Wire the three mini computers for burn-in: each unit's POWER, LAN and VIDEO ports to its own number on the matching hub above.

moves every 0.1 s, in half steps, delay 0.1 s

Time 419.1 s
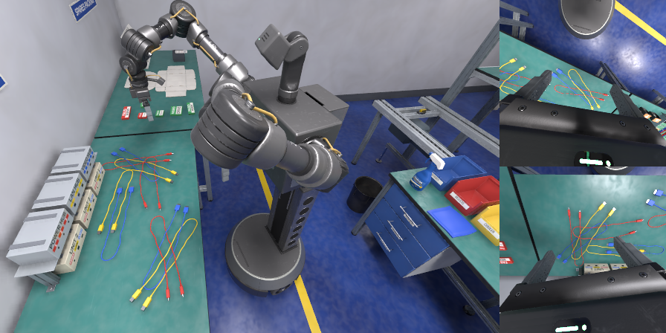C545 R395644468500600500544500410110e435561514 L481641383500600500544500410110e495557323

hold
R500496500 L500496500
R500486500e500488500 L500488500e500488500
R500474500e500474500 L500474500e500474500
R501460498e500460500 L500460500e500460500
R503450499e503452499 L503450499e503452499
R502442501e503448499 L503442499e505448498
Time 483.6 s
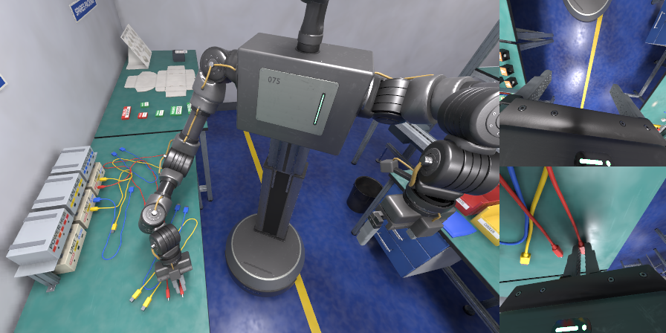C545 R452720310518589458592500538010e440654403 L580612306500600500599500514110e640527312

R460456508500524500500
R431458516500542500500
R411460519500558500500
R396468523500568500500
R388478525500572500500
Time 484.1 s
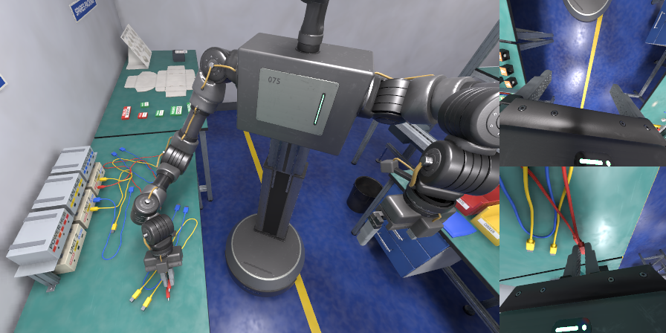C545 R440711312507589455599500514010e438655408 L580612306500600500599500513110e640527312

R381488529500572500500
R379494529502572501500
R375498532501574503500
R374502534501574503500
R373504536499574502500
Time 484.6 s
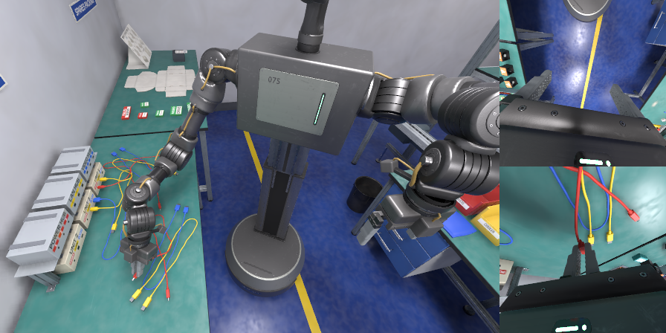C545 R412707319480589460589499455010e436655413 L580612306500600500599500514110e640527312

R376506535499572502500
R380512535500572500500
R382518536502574501500
R386522533501566503500
R395526529501552503500
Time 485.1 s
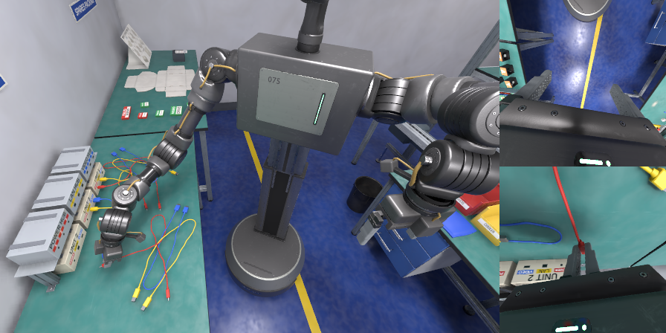C545 R379710329459590482541500409010e429650409 L580612306500600500599500514110e640527312

R406526525499534502500
R419524521500516500500
R443516515
R469508507
hold
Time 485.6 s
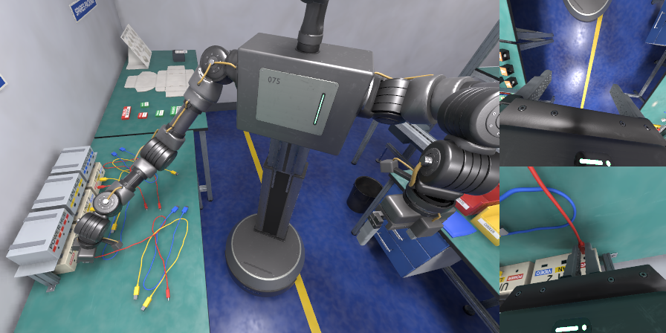C545 R360716334456589490521500402010e424644402 L580612306500600500599500513110e640527312

hold
hold
hold
R492500498
R483500498
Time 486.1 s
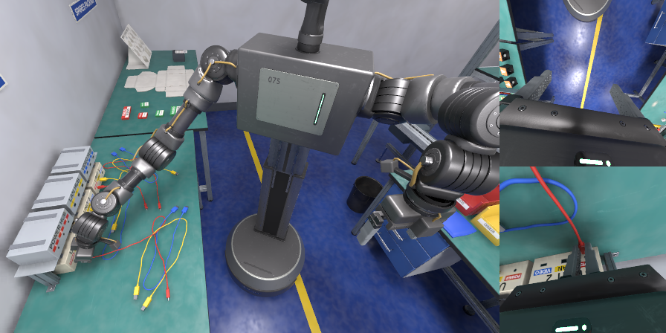C545 R359716334456589490522500402010e424643401 L581612306500600500599500514110e640527312

R479498496
R482498495
R484498496
R482500495499500502500
R476500494498500504500
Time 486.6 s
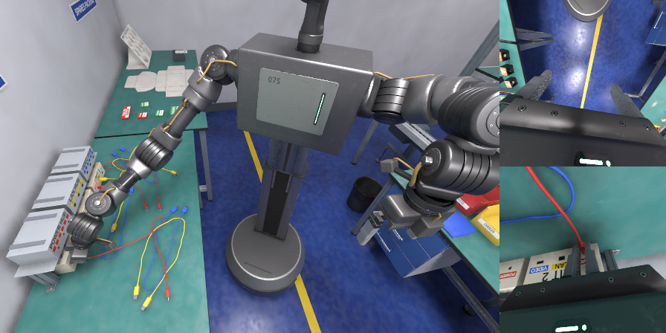C545 R356716334456590490522500402010e422640398 L581612306500600500599500514110e640527312

R470500493499500506500
hold
hold
R492500498496502503500
R502500501497500501500
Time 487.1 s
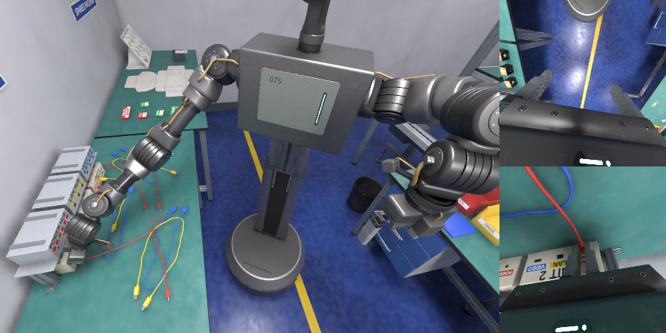C545 R354716333456589491522501402010e422638394 L581612306500600500599500514110e640527312

R504500500
R504500502500500500500
hold
hold
hold
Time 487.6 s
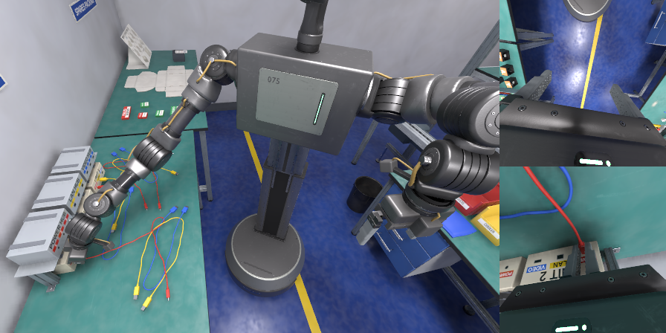C545 R354716333455589490522500402010e422639397 L580612306500600500599500513110e640527312

R502500501501500498526
hold
hold
R503498499
hold
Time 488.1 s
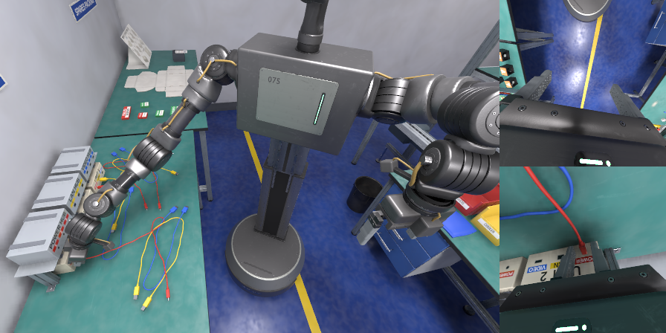C545 R354716333456589490521500402036e422639396 L580612306500600500599500514110e640527312

hold
R502492501
R505480503
R520468497500492500500
R539464486501478498500e499518540
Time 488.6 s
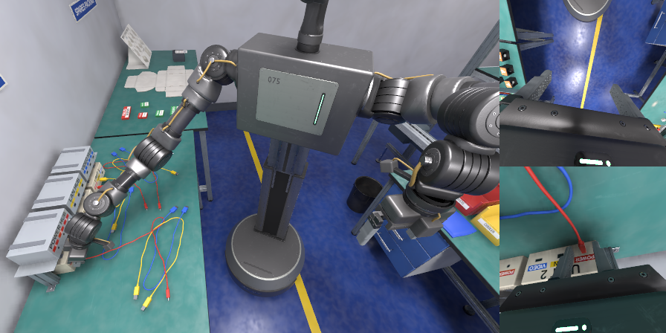C545 R355714333456589490522500402036e422640398 L580612306500600500599500514110e640527312

R559468474502458496500e502520539
R574476466503442495500e506518532
R588486460503430495500e512516520
R595492457504426493500e512510506
R597498456504426493500e510506494
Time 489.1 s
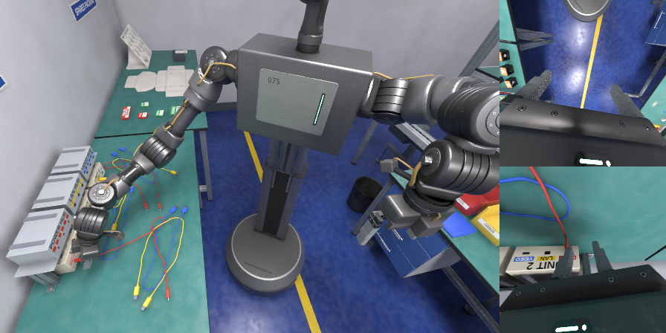C545 R370708327464590477555501416036e423645406 L580612306500600500599500514110e640527312

R599502457505426494500e508500484
R602504456505426494500
R604504457506426497500
R600504460506424497500
R594504463508424497500
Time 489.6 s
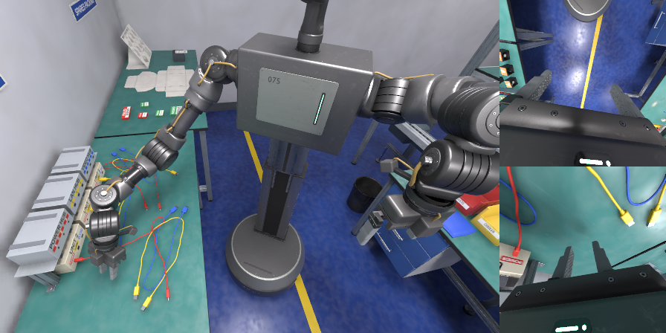C545 R393708317486593466593501464036e426645402 L580612306500600500599500514110e640527312

R583504466506434497500
R573504473505446498500
R552502482503466499500
R527500491
R508500497501496498500
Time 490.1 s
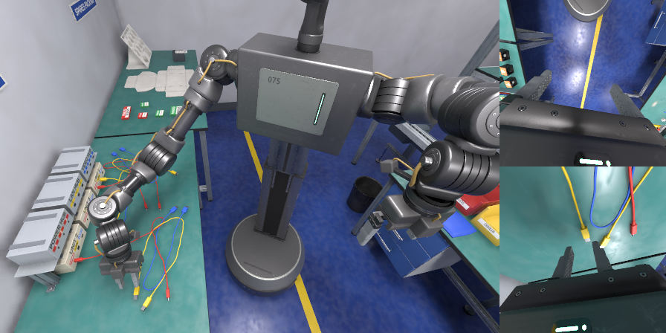C545 R412709309504595468599500513036e427641393 L580612305500600500599500514110e640527312

hold
hold
R500500500500500500491
hold
hold
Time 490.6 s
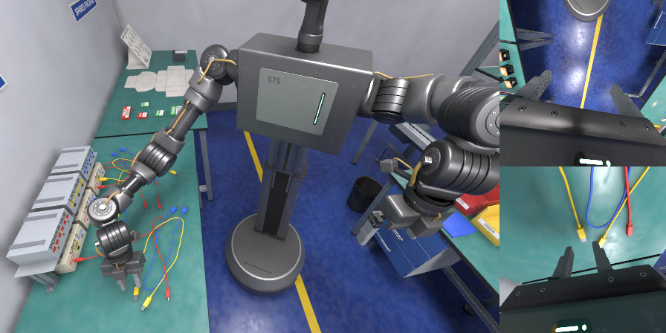C545 R413709309505595468599500515036e427641392 L580612306500600500599500513110e640527312

hold
R500504500
R497518501500496500500
R498534499500492500500
R498538499500492500500
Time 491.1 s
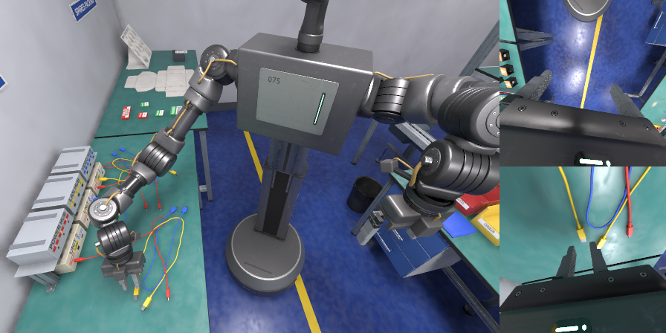C545 R413711309506595468599500516027e427640391 L580612306500600500599500514110e640527312

R500532500
R499520502
R499510502
hold
R500500500
